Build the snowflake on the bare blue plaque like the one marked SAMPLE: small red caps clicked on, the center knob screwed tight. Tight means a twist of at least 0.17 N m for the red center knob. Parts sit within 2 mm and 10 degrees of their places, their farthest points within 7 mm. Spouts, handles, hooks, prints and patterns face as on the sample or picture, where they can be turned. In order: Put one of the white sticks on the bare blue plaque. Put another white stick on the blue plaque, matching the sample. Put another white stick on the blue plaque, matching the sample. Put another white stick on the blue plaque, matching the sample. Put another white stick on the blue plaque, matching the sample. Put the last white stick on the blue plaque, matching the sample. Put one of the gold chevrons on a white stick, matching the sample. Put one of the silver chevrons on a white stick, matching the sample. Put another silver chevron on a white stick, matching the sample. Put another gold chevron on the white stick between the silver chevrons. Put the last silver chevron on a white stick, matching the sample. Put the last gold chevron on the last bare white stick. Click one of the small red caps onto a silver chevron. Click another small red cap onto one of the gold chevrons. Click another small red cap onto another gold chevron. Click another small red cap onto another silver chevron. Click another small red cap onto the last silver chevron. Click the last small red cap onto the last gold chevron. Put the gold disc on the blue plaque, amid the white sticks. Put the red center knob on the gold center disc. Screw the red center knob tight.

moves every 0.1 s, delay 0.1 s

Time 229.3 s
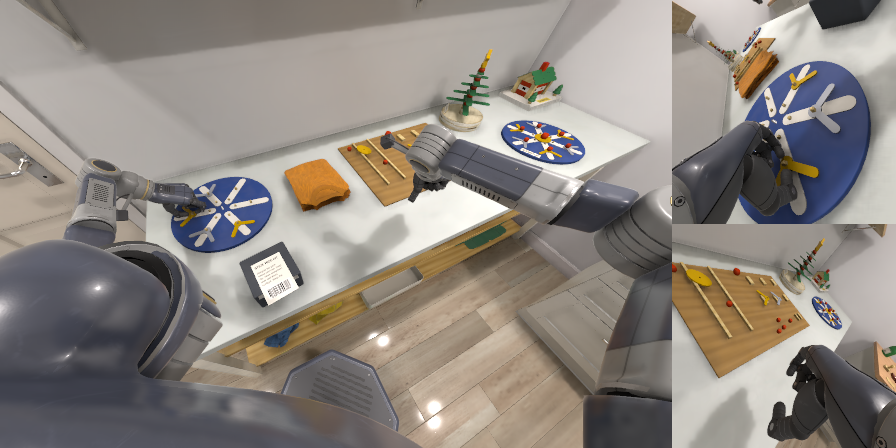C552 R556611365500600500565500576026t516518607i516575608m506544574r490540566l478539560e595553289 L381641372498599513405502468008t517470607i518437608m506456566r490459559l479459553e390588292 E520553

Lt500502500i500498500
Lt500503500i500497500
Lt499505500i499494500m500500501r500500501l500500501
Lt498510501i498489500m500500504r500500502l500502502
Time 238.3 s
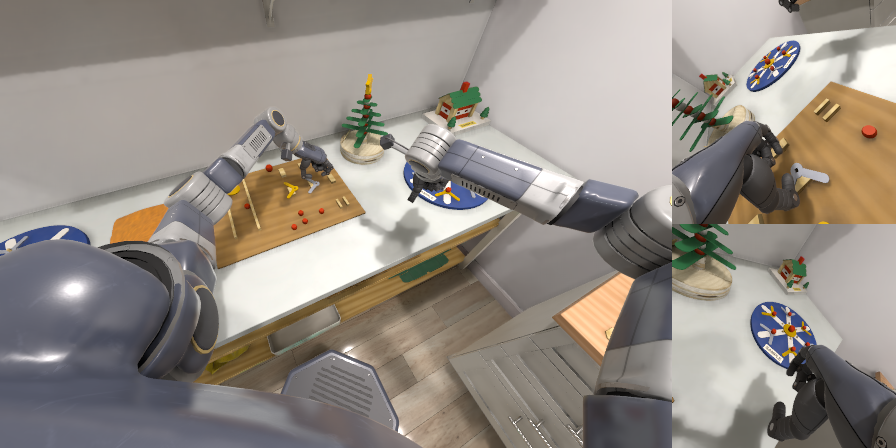C552 R556612365500600500565500576026t516518607i516575608m506544574r490540566l478539560e595553289 L481635406500600500403500477018t517476607i517430607m506456574r490460566l478461559e429584330 E520553

L500513498t500501500i500501500m499500500r500499500l501500500
L500507498t500499500i499498500m500500501r500500501
L500503498i499498501r500500501
Ll500500501
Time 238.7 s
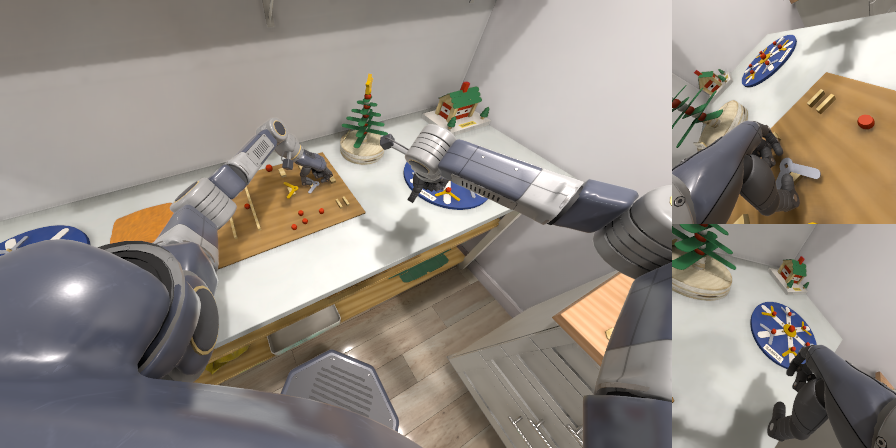C552 R556612365500600500565500576026t516518607i516575608m506544574r490540566l478539560e595553289 L481640406500600500403500477018t517476606i517431607m506457574r490460566l479461559e430586330 E520553

hold
hold
Lt501495500i501505500
hold
Li501505500
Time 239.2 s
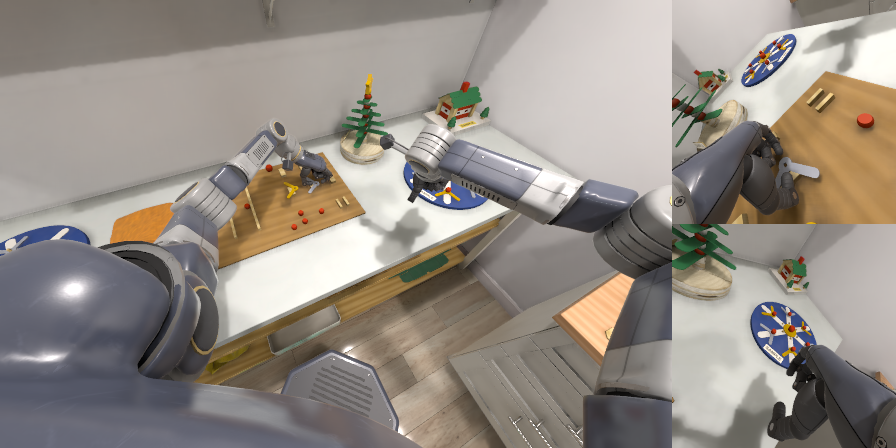C552 R556612365500600500565500576026t516518607i516575608m506544574r490540566l478539560e595553289 L481641405500600500403500477012t517472606i518434608m506456574r490460566l479461560e430586330 E520553

Li500505500
Lt500499500i500505500
Lt500498500i501505500
Lt500500499i501502498
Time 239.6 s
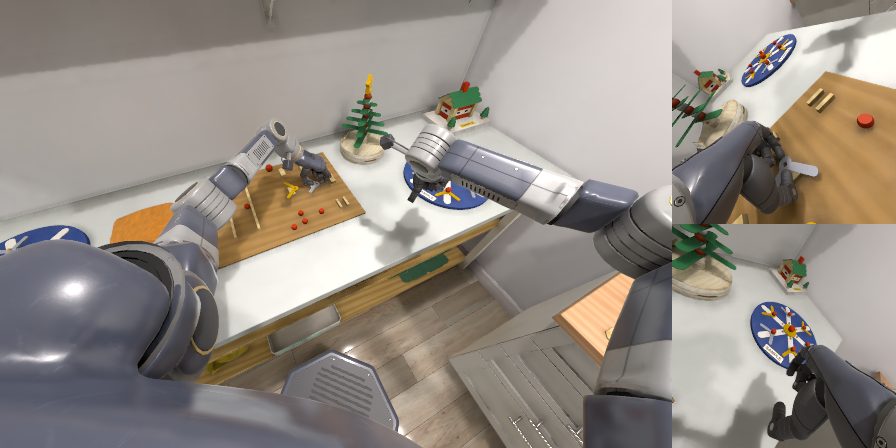C552 R556612365500600500565500576026t516518607i516575608m506544574r490540566l478539560e595553289 L481641406500600500403500477009t518471607i518438609m506456574r490460566l479461560e430586330 E520553

Lt500499499i501503498m500500497r500500497l500500498
hold
Lt500496499i500504499m500500497r500500497l501500497
Lm500500497r500500497
